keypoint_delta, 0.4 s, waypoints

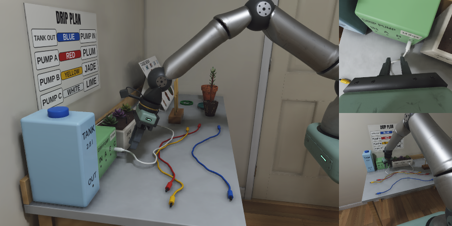R -110 354 781, -37 92 -9, -25 0 97, 26. Base. Camera 435, 1 30 95, 100 -2 0

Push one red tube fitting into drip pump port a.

R553494450547504481510504462 B500500500
